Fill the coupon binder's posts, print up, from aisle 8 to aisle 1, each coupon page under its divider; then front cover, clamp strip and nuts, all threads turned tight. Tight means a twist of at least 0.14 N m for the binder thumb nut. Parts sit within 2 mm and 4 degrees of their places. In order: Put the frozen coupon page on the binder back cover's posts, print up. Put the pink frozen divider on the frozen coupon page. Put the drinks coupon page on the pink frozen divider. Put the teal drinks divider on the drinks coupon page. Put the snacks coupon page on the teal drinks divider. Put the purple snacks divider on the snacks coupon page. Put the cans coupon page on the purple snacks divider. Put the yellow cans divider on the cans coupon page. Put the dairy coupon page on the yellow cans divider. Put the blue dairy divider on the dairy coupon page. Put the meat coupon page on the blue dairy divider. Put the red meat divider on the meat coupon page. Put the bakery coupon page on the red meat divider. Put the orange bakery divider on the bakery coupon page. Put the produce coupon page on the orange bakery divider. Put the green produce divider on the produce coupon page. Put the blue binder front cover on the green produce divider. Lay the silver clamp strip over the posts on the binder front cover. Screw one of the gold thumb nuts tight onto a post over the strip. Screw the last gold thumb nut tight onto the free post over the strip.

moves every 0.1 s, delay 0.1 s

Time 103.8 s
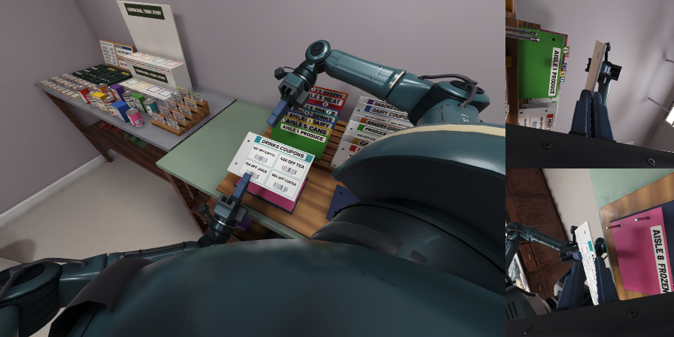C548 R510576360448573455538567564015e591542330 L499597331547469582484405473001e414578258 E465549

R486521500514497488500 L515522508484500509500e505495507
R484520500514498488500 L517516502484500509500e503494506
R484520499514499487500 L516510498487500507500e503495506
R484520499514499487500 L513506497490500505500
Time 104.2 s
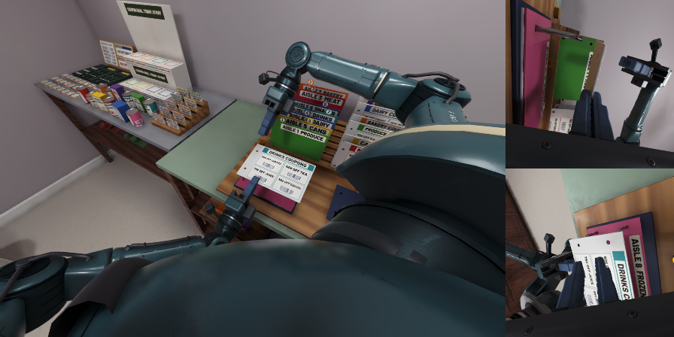C548 R504585360465589470546544577015e586542334 L506604333550494587497400495001e415575261 E465549

R484519500514499488500 L507503498494500503500
R484518500514498488500 L503501499
R486516500512498489500
R490511500509499492500
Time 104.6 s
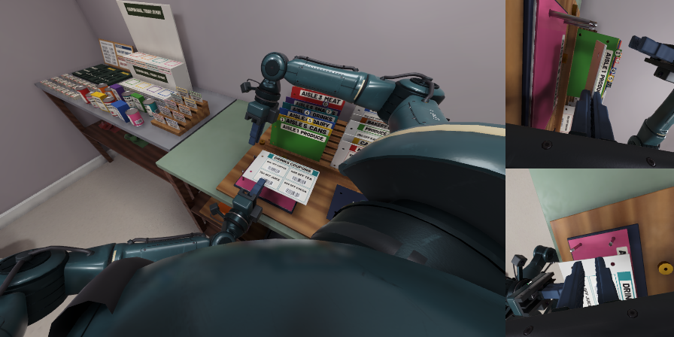C548 R498591360480597486549523584015e577544339 L508605332550500587500400500001e416574262 E465549

R494507500506500496500
hold
hold
hold
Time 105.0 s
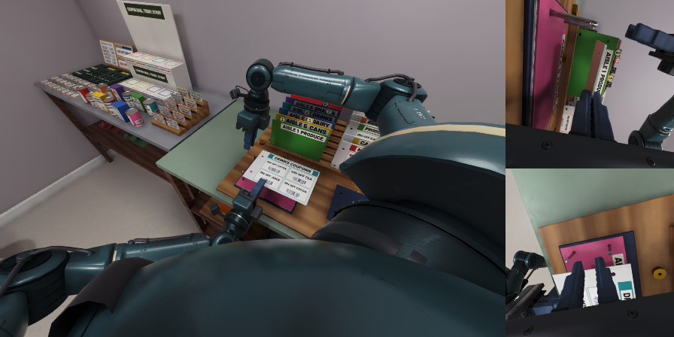C548 R496594360485599493550514586015e575545340 L508605332550500587499400500001e416574262 E465549

R507495504 L496500502
R516490508501500501500 L492500504
R527482514503500502500 L488501507
R534477518504500502500 L485502509
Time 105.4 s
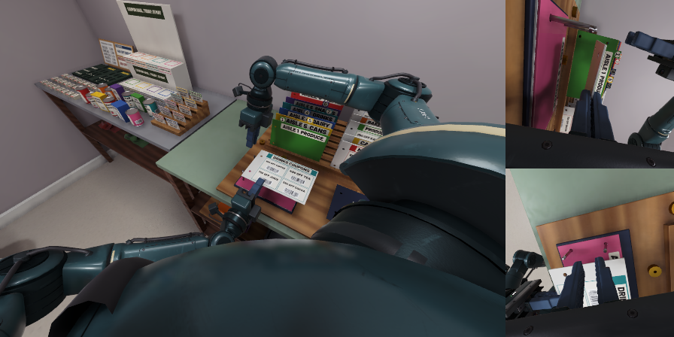C548 R500591362484599494550513586015e581543337 L506605333550500587499400500001e414574261 E465549

R539474521505500503500 L486503508
R540474521505500503500 L491504505
R542477522505500503500 L496506502
R542481522504501503500 L499507501
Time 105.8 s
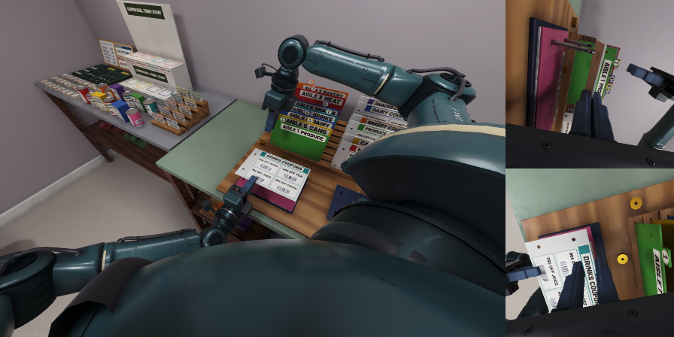C548 R517580371480598501549509587015e592538330 L501606336550500587499400500001e413573260 E465549

R545488524505501503500 L500507500500501500500
R546494524505500503500 L501506499
R547498524505500503500 L500504500
R547499524505501503500 L500503501
